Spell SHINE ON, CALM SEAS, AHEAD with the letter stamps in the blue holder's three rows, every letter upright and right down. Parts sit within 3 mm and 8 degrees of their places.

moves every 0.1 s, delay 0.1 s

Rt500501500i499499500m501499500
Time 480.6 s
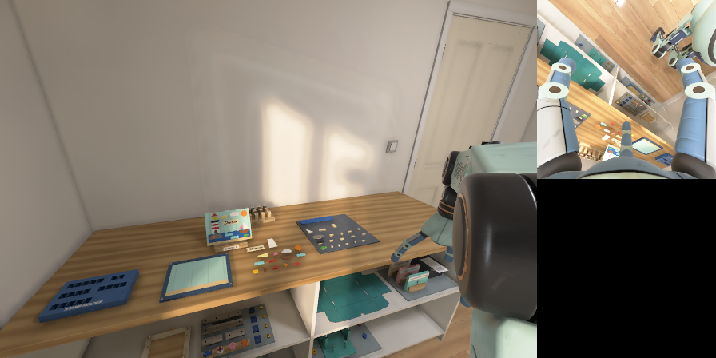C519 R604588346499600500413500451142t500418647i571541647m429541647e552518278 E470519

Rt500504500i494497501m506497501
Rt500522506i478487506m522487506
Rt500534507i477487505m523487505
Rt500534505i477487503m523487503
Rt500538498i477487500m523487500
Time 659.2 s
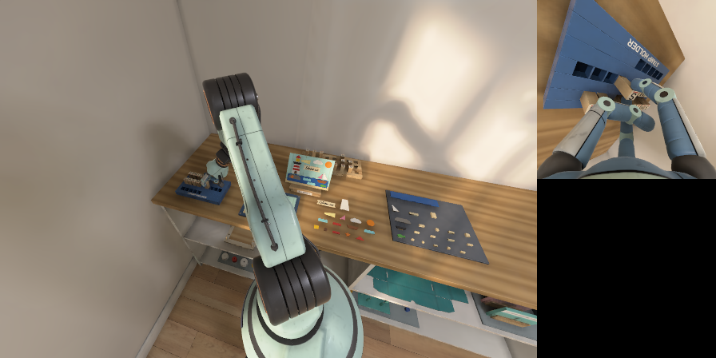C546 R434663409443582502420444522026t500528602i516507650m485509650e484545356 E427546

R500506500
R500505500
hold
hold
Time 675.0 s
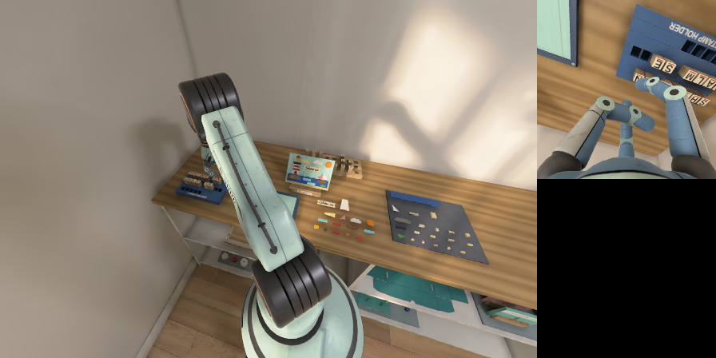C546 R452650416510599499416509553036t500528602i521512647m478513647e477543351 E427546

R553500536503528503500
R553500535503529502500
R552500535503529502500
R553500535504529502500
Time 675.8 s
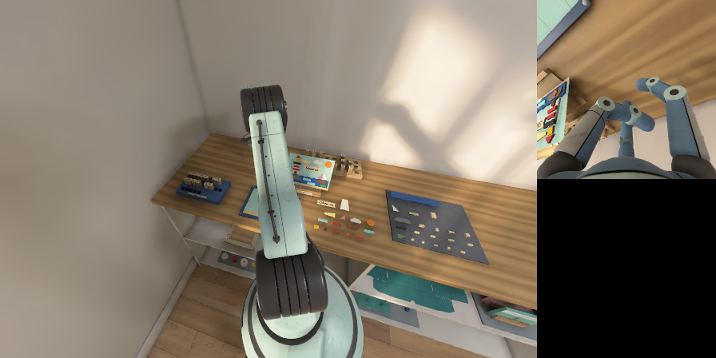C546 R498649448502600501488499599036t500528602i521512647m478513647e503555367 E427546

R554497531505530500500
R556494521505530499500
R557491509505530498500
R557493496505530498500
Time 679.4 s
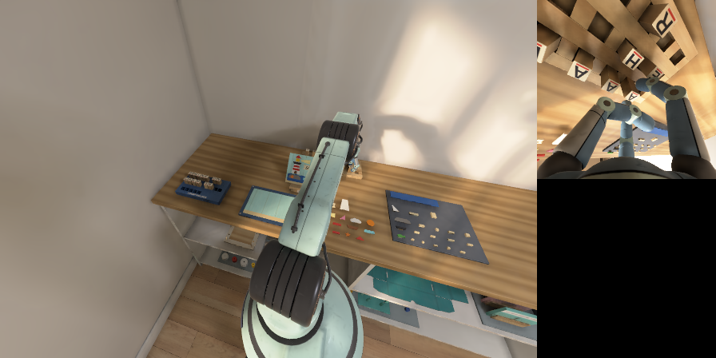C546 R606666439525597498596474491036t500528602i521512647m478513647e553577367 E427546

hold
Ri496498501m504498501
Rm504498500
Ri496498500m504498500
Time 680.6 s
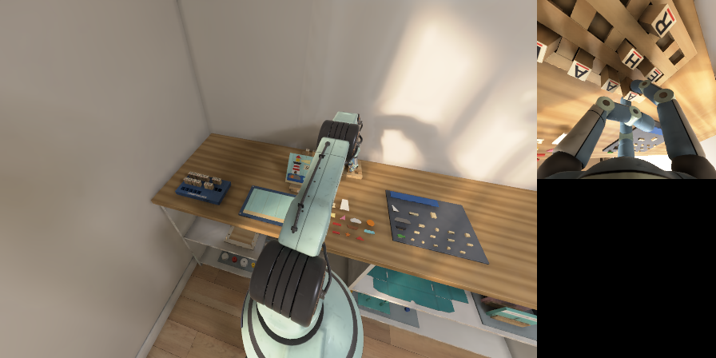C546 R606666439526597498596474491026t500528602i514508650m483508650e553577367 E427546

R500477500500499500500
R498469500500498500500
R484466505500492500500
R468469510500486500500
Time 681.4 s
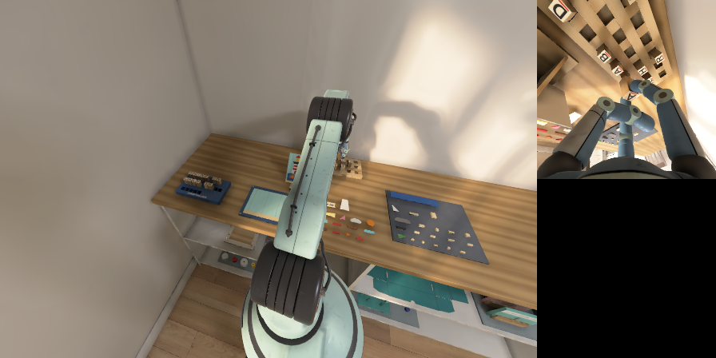C546 R583647446525597507593474525026t500528602i514507650m483508650e537556365 E427546

R440499518500471501500
R440499518500470501500
R440498518500469500500
R439499518500468500500
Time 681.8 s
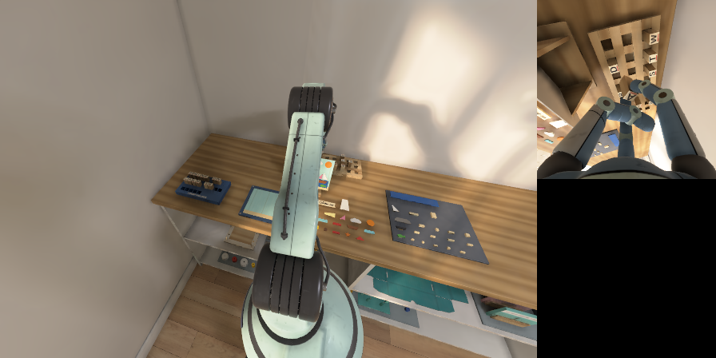C546 R560646453521597515577474559026t500529602i514507650m483508650e528553365 E427546

R440499518500469501500
R440500517500468501500
R442502510500468500500
R444504499500468500500
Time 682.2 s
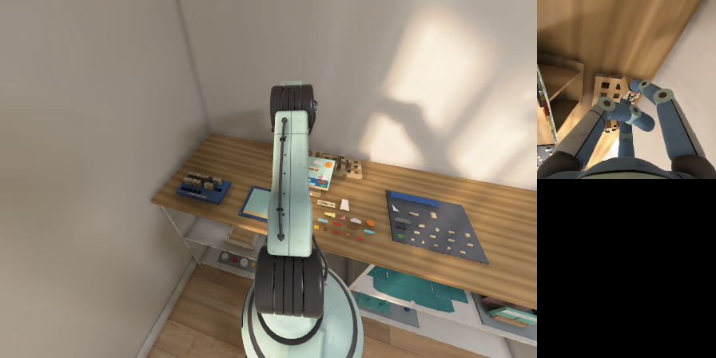C546 R530646461510597524534474590026t500528602i514507650m483508650e515553367 E427546

R446503483500468501500
R448501470500468501500
R450500463500469500500
R450500461500469500500
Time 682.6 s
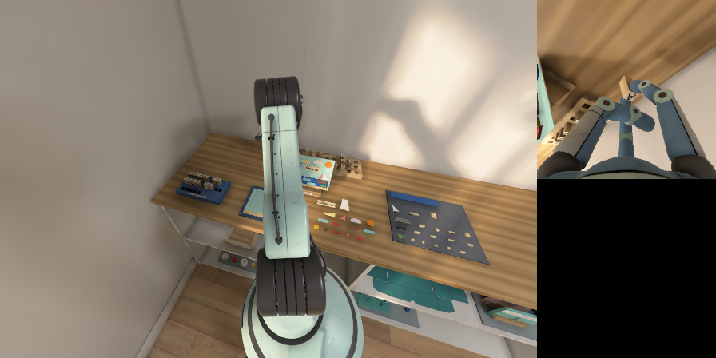C546 R506647453498596526489474596026t500529602i514507650m483508650e506543360 E427546

R450500461499468500500
R451500462499469500500
R450500462499469501500
R451500462499469501500
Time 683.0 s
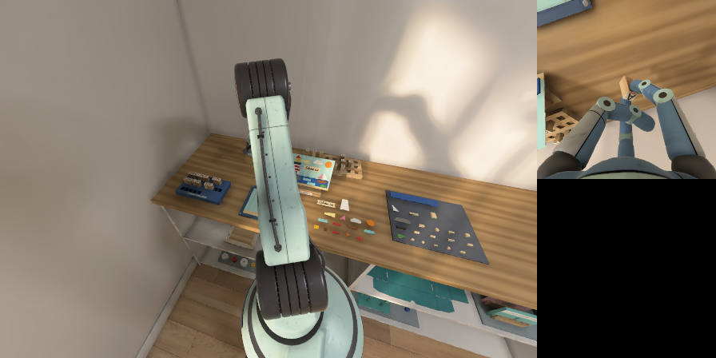C546 R487648438488597523451474583026t500528602i514507650m483508650e500536354 E427546

R451500462499469500500
R451500462499470500500
R451500463500472501500
R454500465500474501500
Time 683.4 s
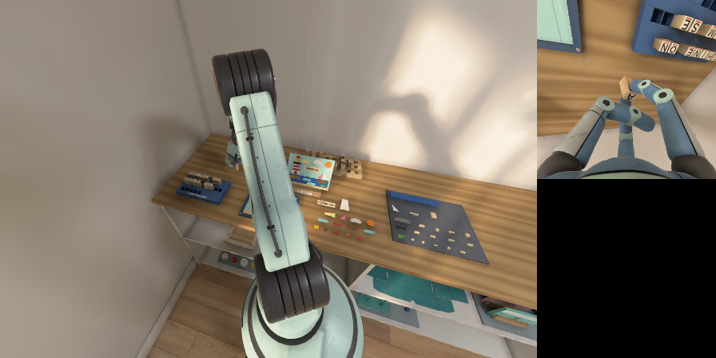C546 R465647421479597515419474553026t500528602i514507650m483508650e492531347 E427546

R461500470499478500500
R469500476499483500500
R479500485499489501500
R487500491500494501500
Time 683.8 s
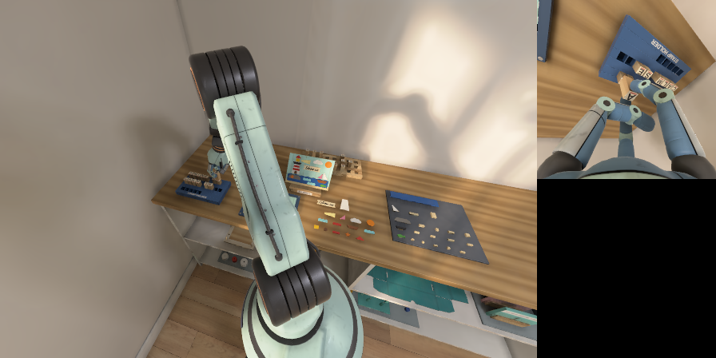C546 R446648406475597507406474522026t500528602i514507650m483508650e484530342 E427546

R494500496500497500500
hold
hold
hold
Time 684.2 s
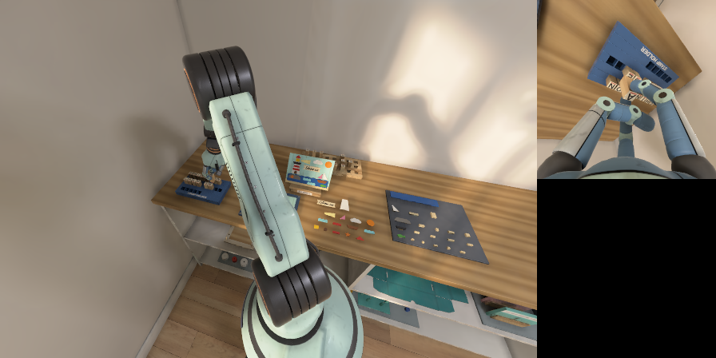C546 R444648405475597506405474518026t500528602i514507650m483508650e484530341 E427546

R500503500500502500500
R500508500500504500500
R500514499501505499500
R500519499502506499500
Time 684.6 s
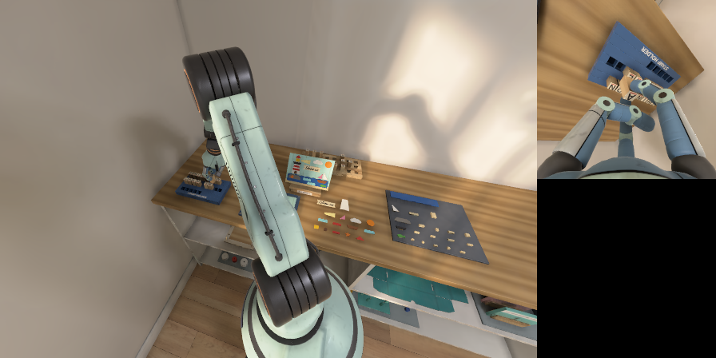C546 R444649405475597507406474521026t500529602i514507650m483508650e483530342 E427546

R500522500501504499500
R500522500
R501518500
R501512500
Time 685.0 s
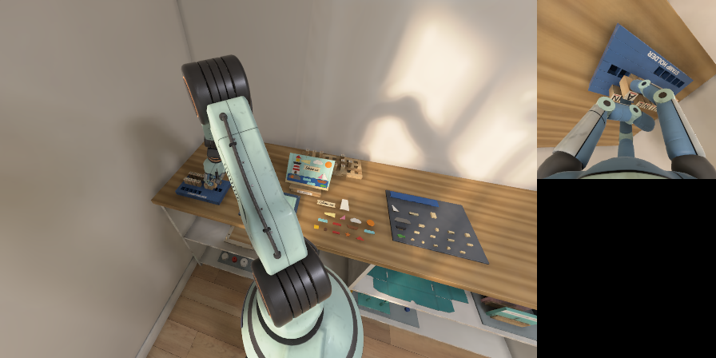C546 R444658405477597509407475525026t500528602i514507650m483508650e481534345 E427546

hold
R500501500
hold
hold
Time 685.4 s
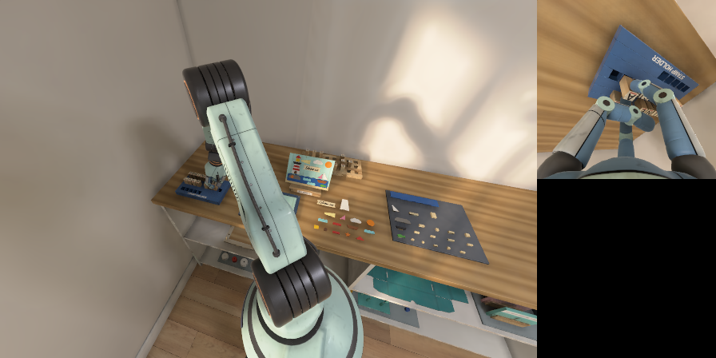C546 R444661405477597509407475525026t500529602i514507650m483508650e480536346 E427546

R500502500
R499504500
R499506500
R500507500
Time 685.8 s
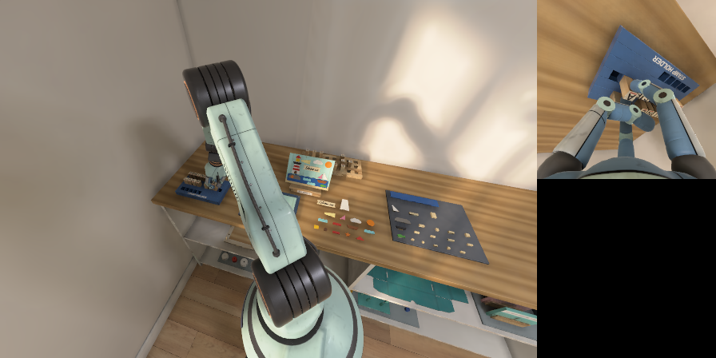C546 R444662405477597509407475525026t500528602i514507650m483508650e480536347 E427546

R500507500
R500505500
hold
R500501500
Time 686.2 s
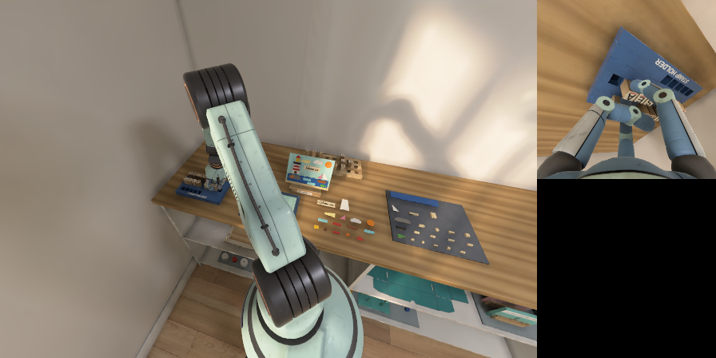C546 R444665405477597509407475525026t500528602i514507650m483508650e479538348 E427546

hold
hold
Ri506504500m498501500
Ri508505500m496502500
Rm495503500
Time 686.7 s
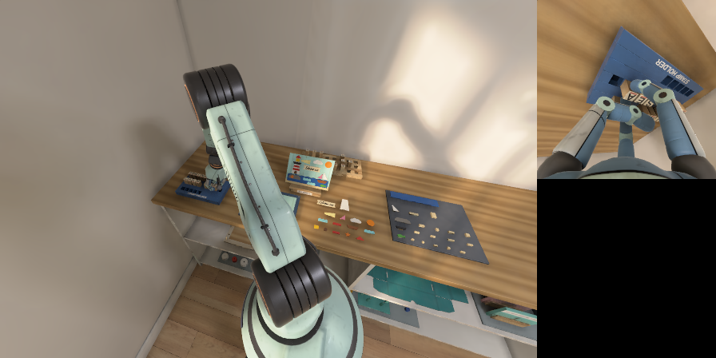C546 R444665405477597509407475525027t500528602i515507650m483508650e479538348 E427546

Ri505503499m497502499
Ri501501498m499502498
Rm500501498
Ri500500498m500501498
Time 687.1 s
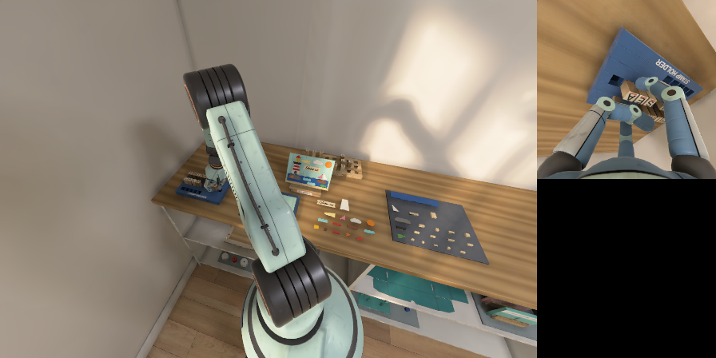C546 R444665405477597509407475525034t500528602i521512648m480511648e479538348 E427546

Ri500501499
Rm499501499
hold
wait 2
R500499500
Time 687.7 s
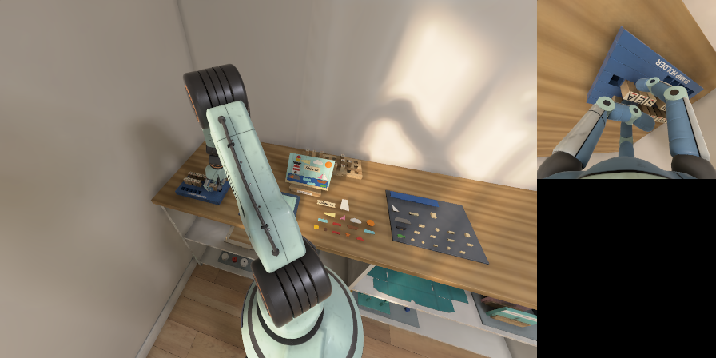C546 R444665405477597509407475525035t500528602i521512647m479512647e479538348 E427546

R500498500
R500497500
R500496500
R500495500
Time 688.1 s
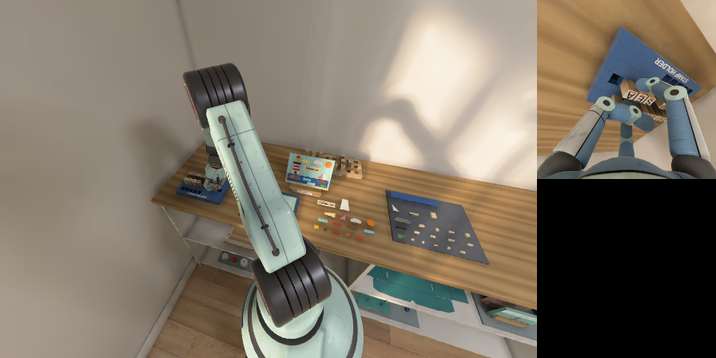C546 R444664405477597509407475525036t500529602i521512647m479512647e480538348 E427546

R500492500500501500500
R503482502501503500500
R508472506501506500500
R521473516500513500500
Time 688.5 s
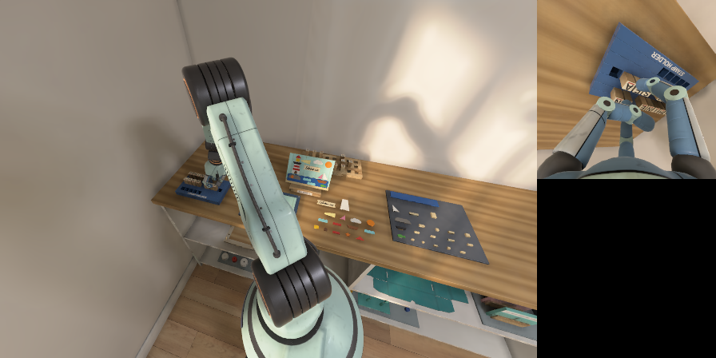C546 R445658405477597511407475528036t500528602i521512647m479512647e481535345 E427546

R534481526499520500500
R543489534498525499500
R548495538497529498500
R550499539497531497500
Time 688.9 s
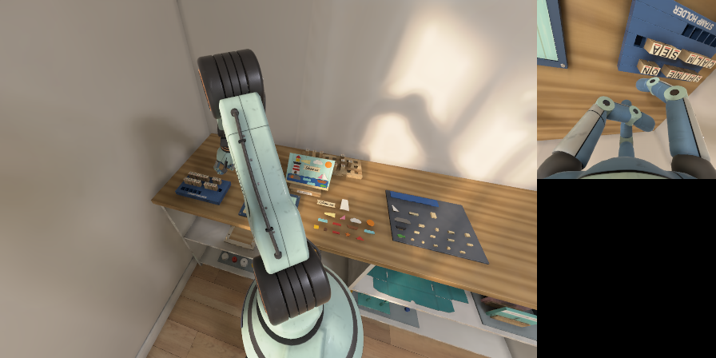C546 R463650420483597516424477561036t500528602i521512647m479512647e490532347 E427546

R550500539497532497500
R550500539498534497500
R550501539500535496500
R549501538501535495500
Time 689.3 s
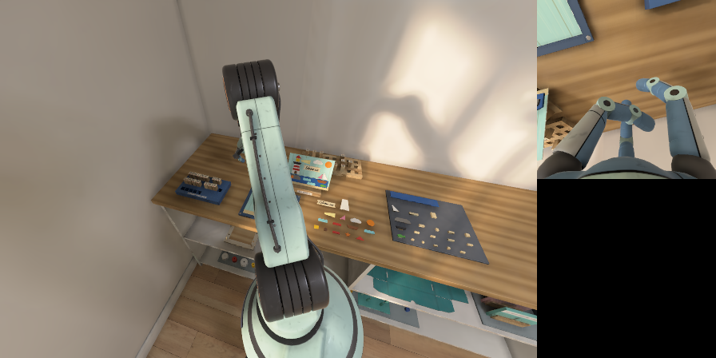C546 R486651437496598517463482591036t500528602i521512647m479512647e497539356 E427546

R550500537502536495500
R552500536504537495500
R553501534506537495500
R553501531508536494500
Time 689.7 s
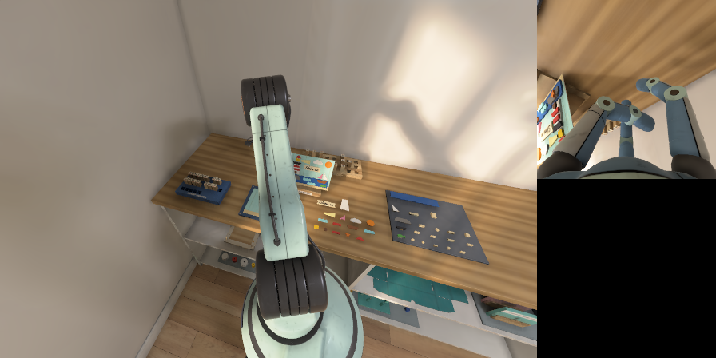C546 R509651452513597519515479597036t500528602i521512647m479512647e504549364 E427546

R555500529509536494500
R557500525510536494500
R559501521511536493500
R559501516512535493500
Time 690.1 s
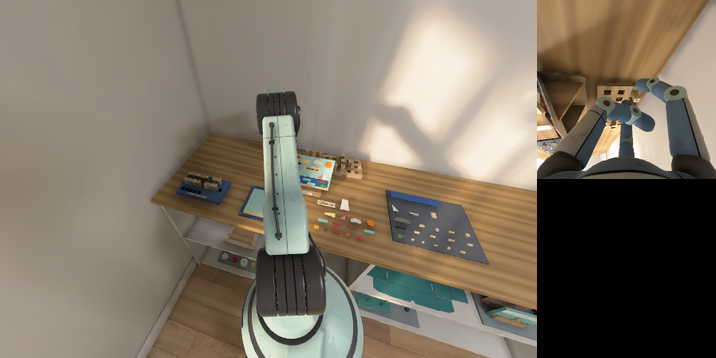C546 R531650462530593520555467577036t500528602i521512647m479512647e510558369 E427546

R561501511512533494500
R560501507512530494500
R557501505512528494500
R549501504511522494500
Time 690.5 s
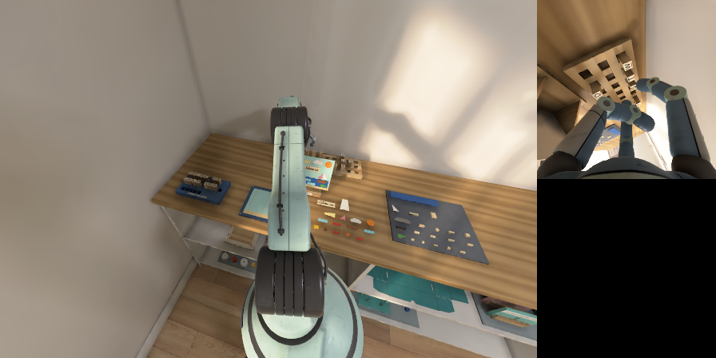C546 R558650467547587516579451536036t500528602i521512647m479512647e519569374 E427546

R539501503509516495500
R525500502507510497500
R515501501504506498500
R506500500
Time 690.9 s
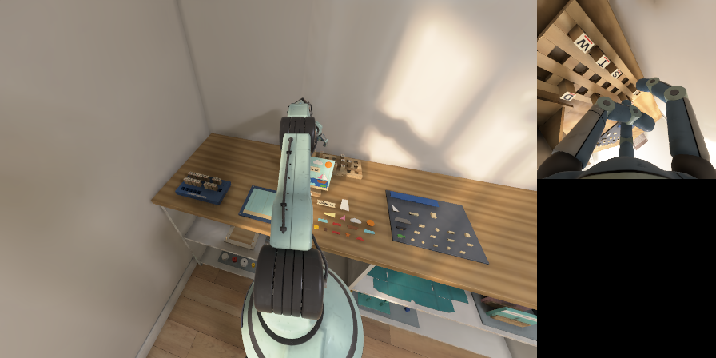C546 R573650468555582515582444512036t500529602i521512647m479512647e526577375 E427546

hold
R500500500
hold
R500501500
R500505500
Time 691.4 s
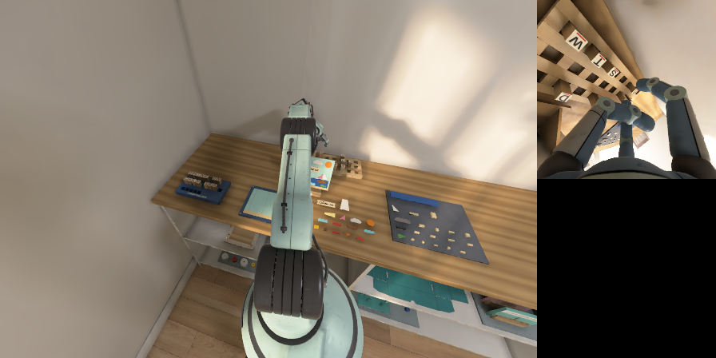C546 R574651468555582515581443511036t500528602i521512647m479512647e526578375 E427546

R499511500
R499519500501500500500
R499526500
R500527500
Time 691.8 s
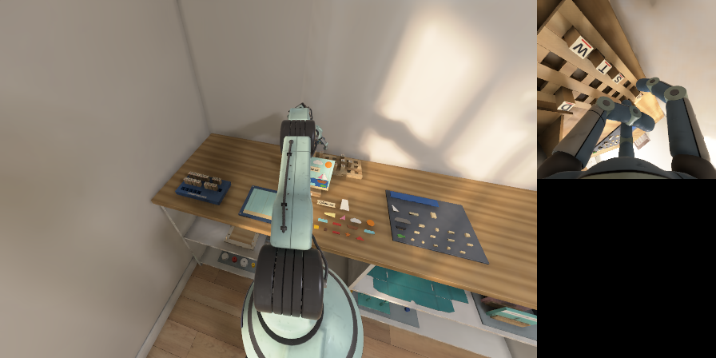C546 R574657468556582515581443510036t500528602i521512647m479512647e526580376 E427546

R500525500
R500518500
R500512500
R499506500
